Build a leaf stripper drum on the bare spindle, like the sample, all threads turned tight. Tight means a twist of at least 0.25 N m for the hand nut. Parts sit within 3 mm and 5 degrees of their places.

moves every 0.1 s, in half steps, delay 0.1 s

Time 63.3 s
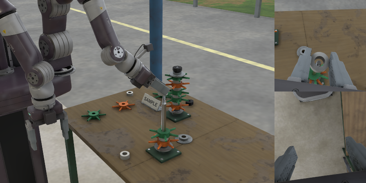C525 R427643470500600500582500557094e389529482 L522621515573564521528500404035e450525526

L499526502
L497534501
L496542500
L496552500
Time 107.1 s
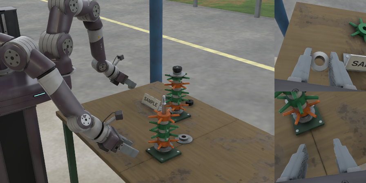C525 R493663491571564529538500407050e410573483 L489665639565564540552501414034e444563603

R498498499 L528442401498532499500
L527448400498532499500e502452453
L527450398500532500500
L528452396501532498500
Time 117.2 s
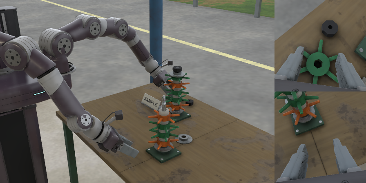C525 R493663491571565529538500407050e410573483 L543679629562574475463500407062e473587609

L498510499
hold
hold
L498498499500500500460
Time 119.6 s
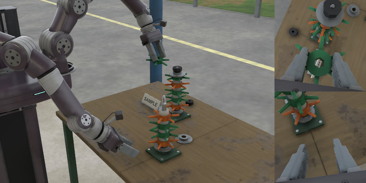C525 R493663491571564529538500407050e410573483 L520619606532589468428501430047e457525586

L451446411501522503500
L455452406499522502500
L460462402497522501500
L467470396497522501500
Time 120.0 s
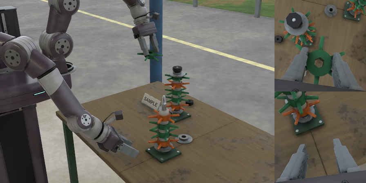C525 R493663491571564529538500407050e410573483 L512610590527590465420501440047e451517576

L474478391496522500500
L481484390492522498500
L488492389491522496500
L495498387491522496500
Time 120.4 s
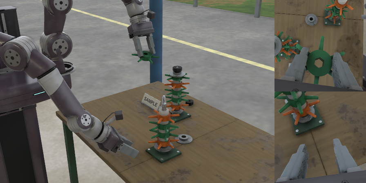C525 R493663491571565529538500407050e410573483 L506605565521589459411500455047e444512564

L504504387488522497500
L512510389486522496500
L520516390485520495500
L526520393485520495500
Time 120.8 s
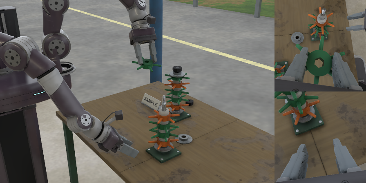C525 R493663491571565529538500407050e410573483 L508607542516585450405500470047e448513558

L530524397482522496500
L535528401482522496500
L536532413482520496500
L535530426484516497500
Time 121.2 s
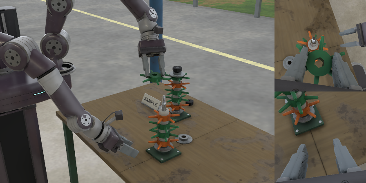C525 R494663491571565529538500407050e410573483 L515613521509579439401499485047e462520554

L526526448488510497500
L516520470
L504510486
Le516500499
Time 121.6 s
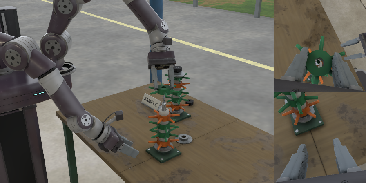C525 R494664491571565529538500407050e410573483 L521618512506575434400500491047e468526551

L497498501
hold
hold
hold
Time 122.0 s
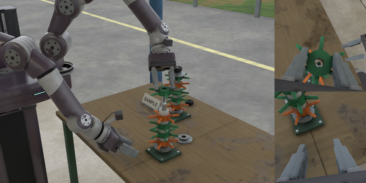C525 R494664491571565529538500407050e410573483 L521619511506574434400500491047e469525551

hold
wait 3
L496504500500502500500
L494514499
L494526499
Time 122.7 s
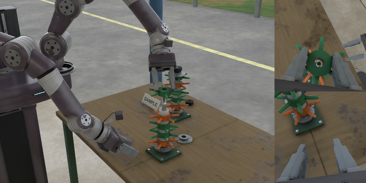C525 R494663491571564529538500407050e410573483 L521620511505574433400500492047e469525551

L496536500
L497546501
L497550501
L497546501
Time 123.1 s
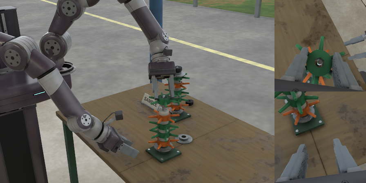C525 R494663491571564529538500407050e410573483 L520628511505574433400500492047e473530551

L497536501
L497520501
hold
hold
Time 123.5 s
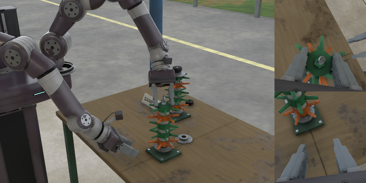C525 R493663491571564529538500407050e410573483 L520635511505574433400500492047e477535551

hold
L497502501500500500515
hold
hold
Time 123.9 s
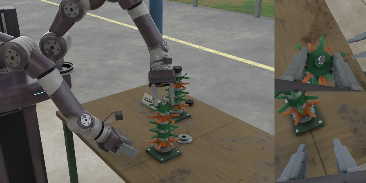C525 R493663491571564529538500407050e410573483 L520635511505574433400500492061e477535551

hold
L495492502
L493478515
L495460529503496499490
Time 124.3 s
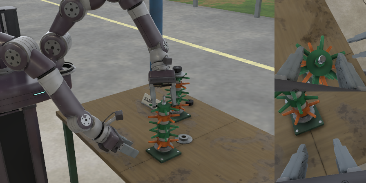C525 R494663491571564529538500407050e410573483 L520635512505574433400500492062e477535551

L496440547511490501500
L496426560516484503500
L498418572518480504500
L500416577518478504500
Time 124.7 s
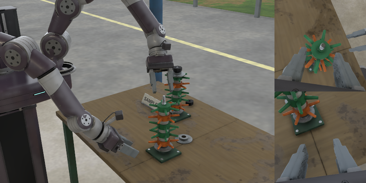C525 R494663491571564529538500407050e410573483 L520622522510579440401500483052e469526554

L505424584516476503500
L512440587515476505500
L528490577511476505500
L539544558507476503500
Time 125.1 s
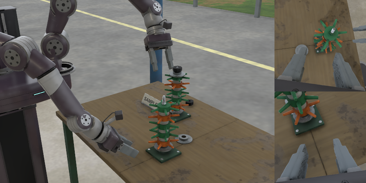C525 R493663491571564529538500407050e410573483 L522608539518585451406500466052e458517558

L543584531502476501500
L540598508499476497500
L534604494495474496500
L531602486491474491500
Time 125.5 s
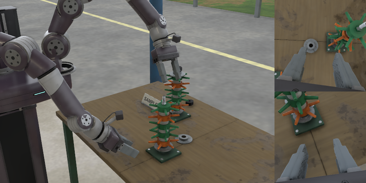C525 R494664491571565529538500407050e410573483 L532629544526585455414499449052e471528562

L530602483487476490500
L533602482484476486500e557584505
L533604480482476483500
L531602481482474481500
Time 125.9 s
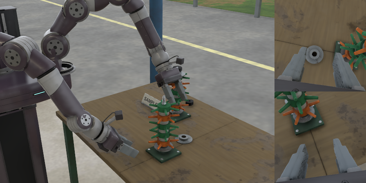C525 R494663491571564529538500407050e410573483 L539651540540577451424499435052e482545563

L526594481482476481500
L523582484483478479500
L516562490488484483500
L507542494493490490500
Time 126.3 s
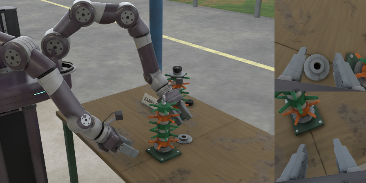C525 R494663491571564529538500407050e410573483 L544668537556566450434500425052e487565562

L502520496
L498506499499498497500
hold
hold
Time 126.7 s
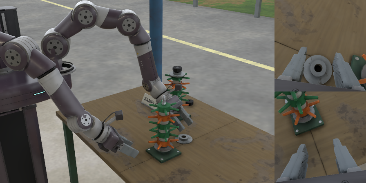C525 R494663491571564529538500407050e410573483 L545671536558564451435500424052e488568562

L496512498
L495526497
L492538498
L494540499
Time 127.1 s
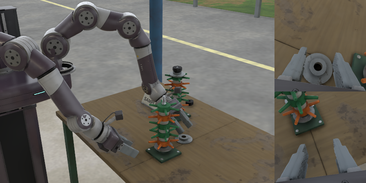C525 R494663491571564529538500407050e410573483 L545675536558564450435500424052e488571562

L496534500
L496522500
L497510501
hold
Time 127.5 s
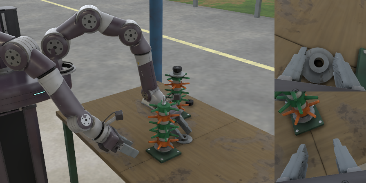C525 R494663491571565529538500407050e410573483 L544682536558564450435500424052e489578562

hold
L497496501500500500460
L497496501500500500460
L497498501500500500460
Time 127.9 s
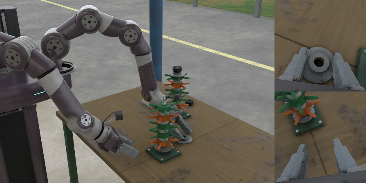C525 R494663491571564529538500407050e410573483 L544682536558564450435500424037e489578562

L497498501500500500490
L497494501500500500490
L497476501500500500490
L497454501
L496428500
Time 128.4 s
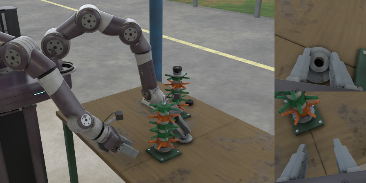C525 R494664491571565529538500407050e410573483 L544679536558565451435500424037e489577562

L493408501
L489396499
L487394500
L484392501
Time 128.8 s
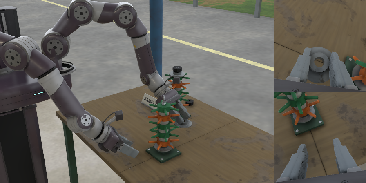C525 R494663491571564529538500407050e410573483 L542658536559565451436500423037e483556561

L481390502
L476392500
L470394499
L463398498
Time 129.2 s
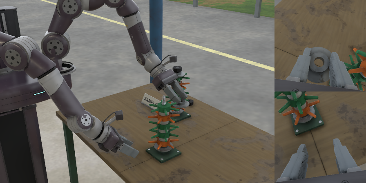C525 R494664491571565529538500407050e410573483 L539639537559565451436500423037e476541561

L456400495
L447406486
L440418472
L441442446
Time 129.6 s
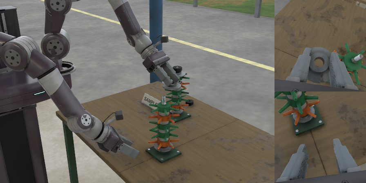C525 R494664491571565529538500407050e410573483 L529620535559564451436500423037e461525559

L447468425
L464496417
L483514424
L497520446
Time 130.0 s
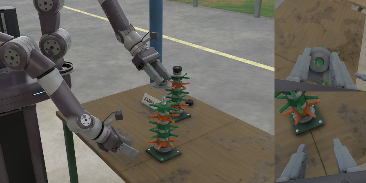C525 R493663491571564529538500407050e410573483 L521616518559565451436500423037e450520550

L500518467
L498510486
hold
hold
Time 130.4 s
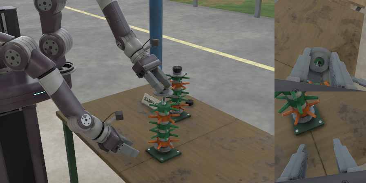C525 R494664491571565529538500407050e410573483 L521619514558565451435500424037e451522548

hold
L500502496
L502508492
L501514494498500499500
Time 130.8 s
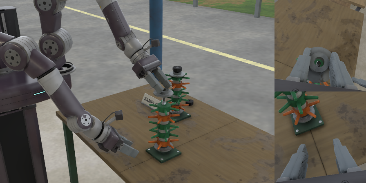C525 R494663491571565529538500407050e410573483 L522620513558565451435500424037e452523547

L498518499
L497528501
L497536501e529522496
L497534501e529522496
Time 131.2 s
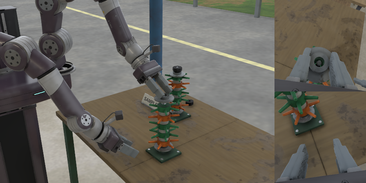C525 R493663491571564529538500407050e410573483 L522625513558564450435500424037e455525547

L497526503e522518495
L495514502
hold
hold
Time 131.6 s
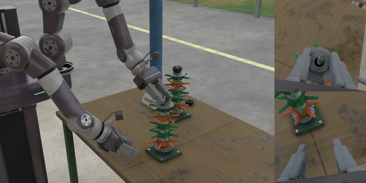C525 R494663491571564529538500407050e410573483 L522630513559564450435500424037e460529546

L497498501500500500515
hold
hold
hold
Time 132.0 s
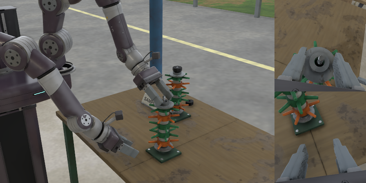C525 R494663491571564529538500407050e410573483 L522630513558564450435500424052e460529546

L490490507
L479476517500502500500
L471464539499510497500
L465460565497518497500
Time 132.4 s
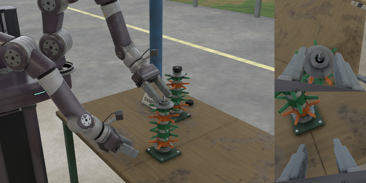C525 R494664491571564529538500407050e410573483 L519626517558563449433500425052e457526549

L469466591497520497503
L481478603497516497500
L491490610
L498496614498502499500
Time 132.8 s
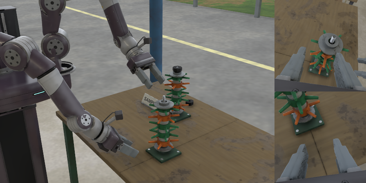C525 R493663491571564529538500407050e410573483 L514621534553561441426500433055e455523559

L503498616499496497500
L507500618499490497500
L511502618498484499500
L514504617498480499500
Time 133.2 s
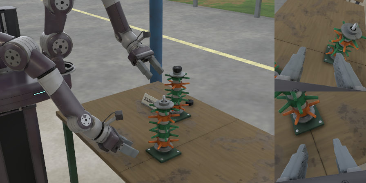C525 R493663491571564529538500407050e410573483 L516621561557559443430500429055e455526576

L518506618499478497500
L519510617501476498500
L521512616501474498500
L526516616501470498500
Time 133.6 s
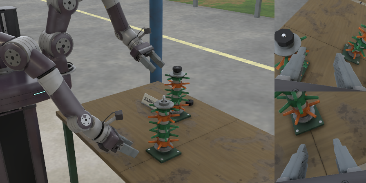C525 R493663491571564529538500407050e410573483 L520623582565558451440500420055e455529585

L530522615501470498500
L534528613500470500500
L539534606500468500500
L546542601503468499500
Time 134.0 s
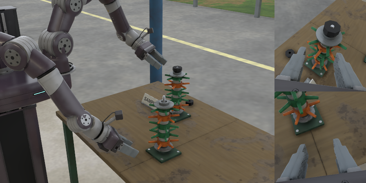C525 R493663491571564529538500407050e410573483 L528630608575557467460499408055e458539597

L554554589503470499500
L562564575502474501500
L568572554501478503500
L571578533503482503500
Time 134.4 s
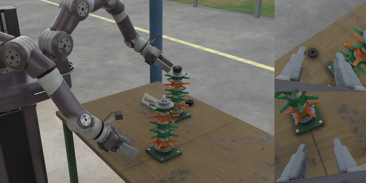C525 R493663491571564529538500407050e410573483 L540643623579558480477499403055e465554603

L573582510505486504500
L570584491504490506500
L566580478502494505500
L558576470502498505500
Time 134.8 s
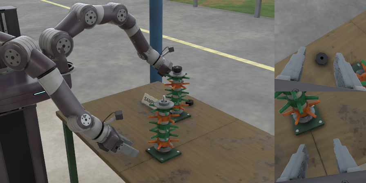C525 R493663491571564529538500407050e410573483 L555661623577562486483499402055e476571602

L544564472
L530548479501500503500
L516528485
L505512494502500501500
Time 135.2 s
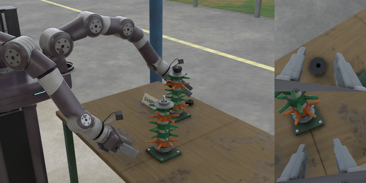C525 R494663491571565529538500407050e410573483 L562671619575564486482499402055e480581599

hold
hold
hold
L496510498
L496524498
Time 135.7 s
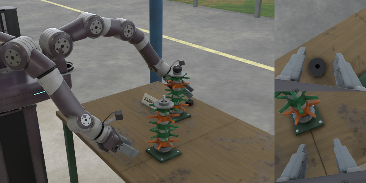C525 R493663491571564529538500407050e410573483 L563672618575564486482500402055e481583598

L496538498
L496540498
L496534500
L497522501
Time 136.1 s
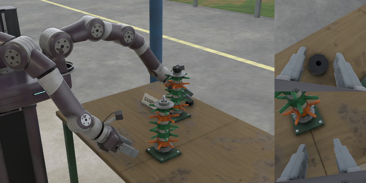C525 R494663491571565529538500407050e410573483 L562680618575564486482500402055e481592598

L497510501
hold
hold
L496496498500500500460
